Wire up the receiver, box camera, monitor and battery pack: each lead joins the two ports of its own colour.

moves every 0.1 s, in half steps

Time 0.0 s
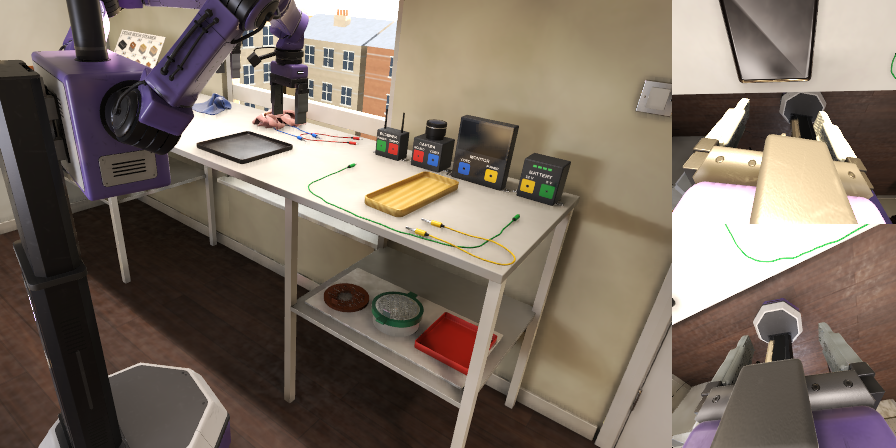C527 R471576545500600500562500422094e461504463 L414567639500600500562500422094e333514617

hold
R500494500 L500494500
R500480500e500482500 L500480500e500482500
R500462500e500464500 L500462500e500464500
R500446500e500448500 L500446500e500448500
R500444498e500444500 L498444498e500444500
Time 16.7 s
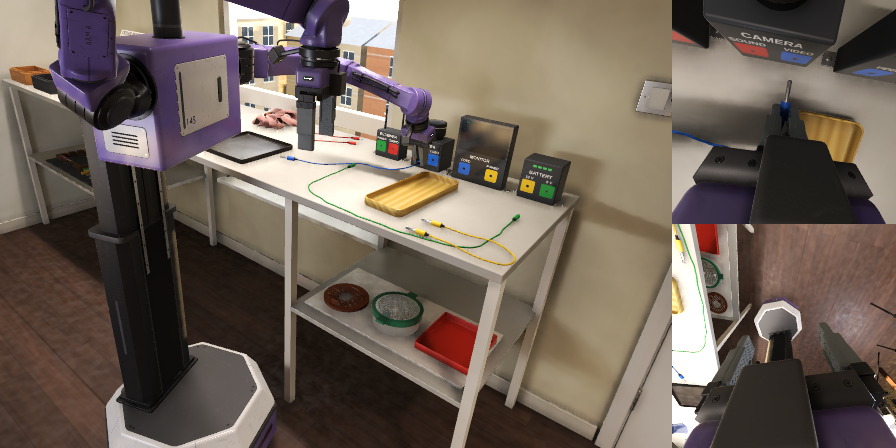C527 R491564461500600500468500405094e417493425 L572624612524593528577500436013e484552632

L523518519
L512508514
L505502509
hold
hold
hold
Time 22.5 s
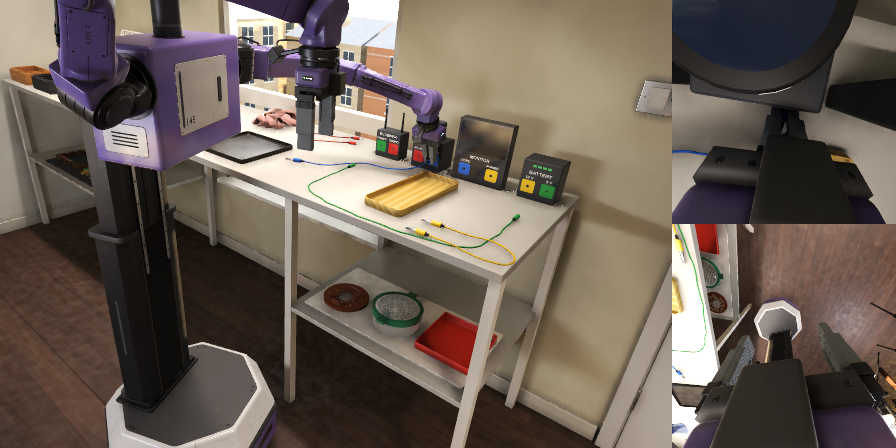C527 R491564461500600500468500405094e417493425 L581625623524593529577500437013e489554626

hold
hold
hold
L498498500
L495490497
L491480495500496500500
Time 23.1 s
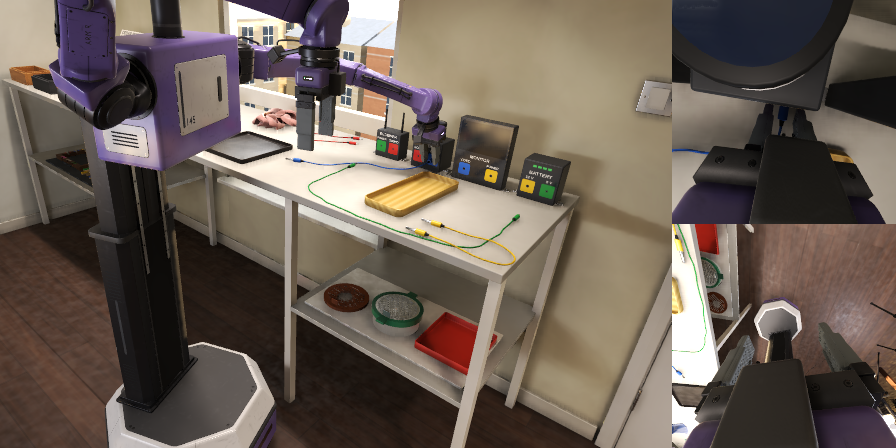C527 R491564461500600500468500405094e417493425 L581624622524593528577500437031e489553626

L481466497500492500500
L468458505500486500500
L449458524500480500500
L427466543500472502500
L408476564500466502500
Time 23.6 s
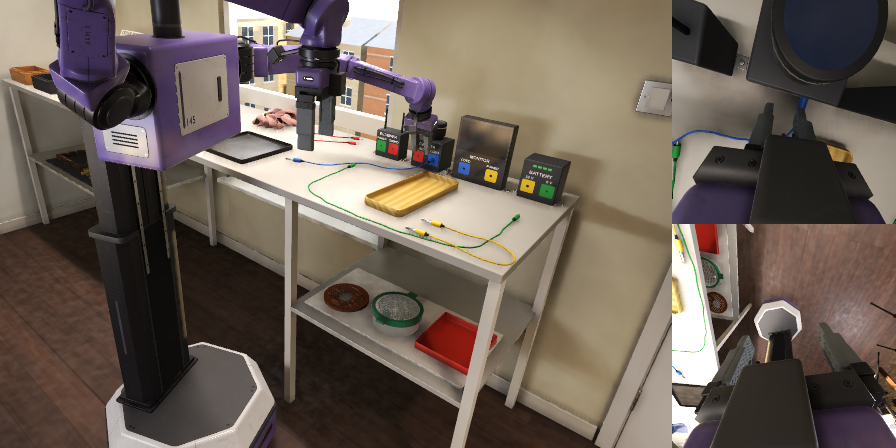C527 R491564460500600500468500405094e417493425 L572617626520593532585500447031e483550633

L396486576500460502500
L387492581500456500500
L382496578500454500500
L377496572500452500500
L374496567500450502500
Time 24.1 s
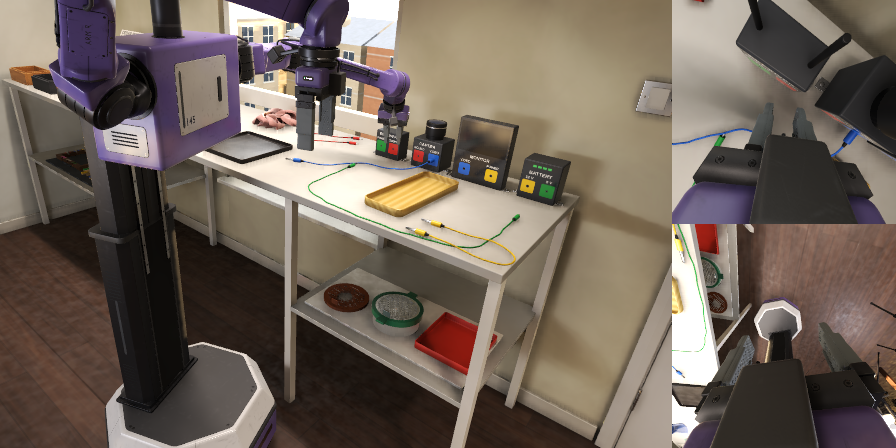C527 R491564461500600500468500405094e417493425 L548615642510593536597499476031e466549646

L371494561498448502500
Re500500500 L369494556498448502500e404502534
L367494548500448502500
L367494542500448502500
L374494535500450502500
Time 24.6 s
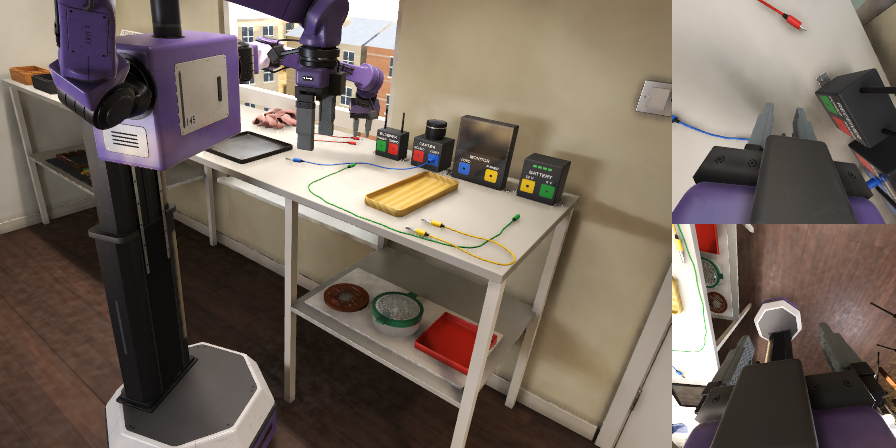C527 R491564461500600500468500405094e417493425 L521614653496593536599499513031e445550653

L385494527500454502500
L408496519500462502500
L433498514500472502500
L461500508
hold
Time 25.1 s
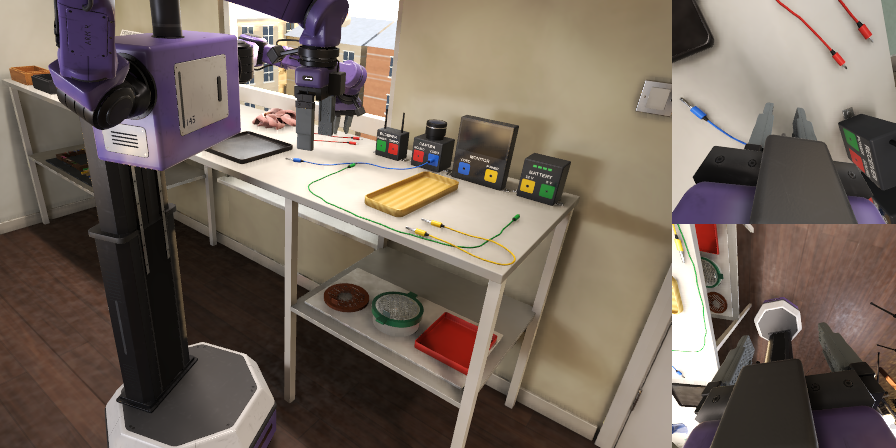C527 R491564461500600500468500405094e417493425 L506613656488593535594500534031e432549654

L494500501
hold
hold
B500500499
B500500490
B500500474
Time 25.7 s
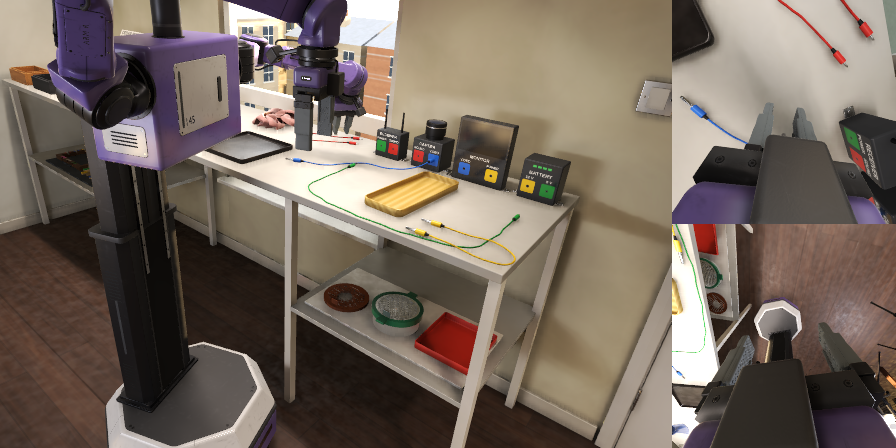C527 R490564459500600500466500406094e416493425 L508613654488593535595500532031e432549654

L502498498 B500500456
R499500494 B500500444
L503498493 B500500436
R497500496 B500500433
B500500435
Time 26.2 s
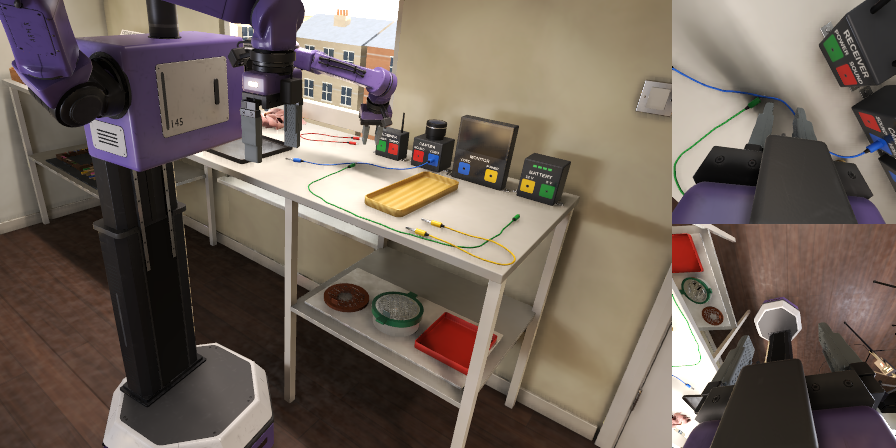C527 R472564439500600500446500416094e394493422 L533613625496593537599500510031e458549643

B500500443
L498500502 B500500455
B500500470
L499500504 B500500487
R503500504 L499500506 B504500498
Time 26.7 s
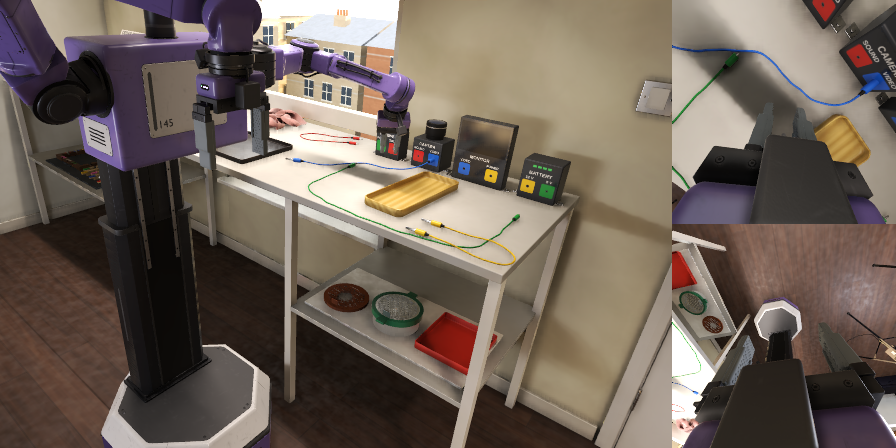C527 R460564430500600500436500423094e378493424 L544613608500593537600500498031e474549633

B512500501
B522500501
B531500500
B539500500
B546500500
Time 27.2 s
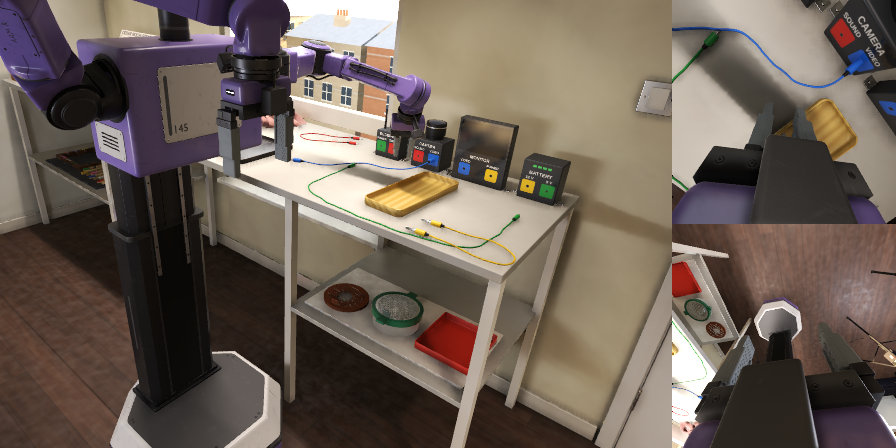C527 R472564421500600500436500423094e388493416 L556613599501593537600500498031e484549625

B553500500
B559500500
B563500500
B567500500
B569500500
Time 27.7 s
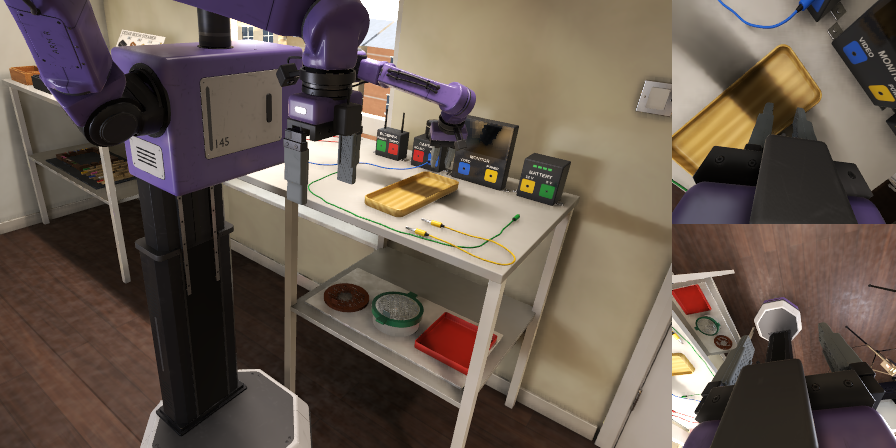C527 R499564400500600500436500423094e413493395 L582613578500593537600500498031e509549605

B569500500
B568500500
B567500500
B564500500
B559500500
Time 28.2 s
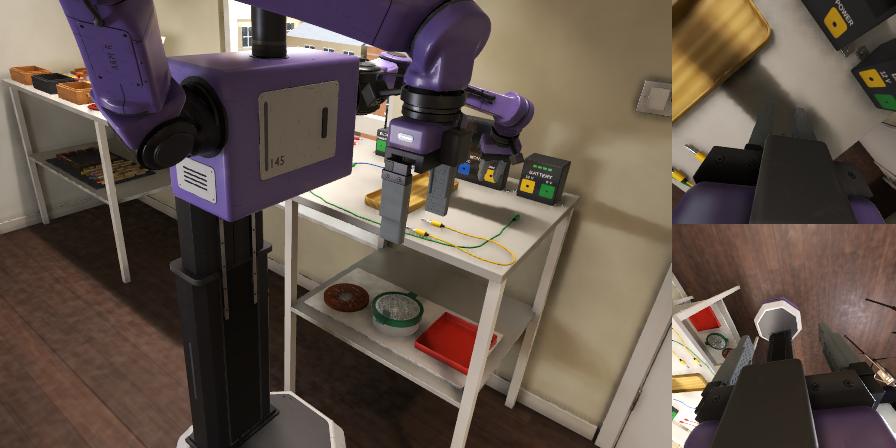C527 R527564377500600500436500423094e442493372 L610613555500593537600500498031e537549581

B553500500
B547500500
B540500500
B532500500
B522500500
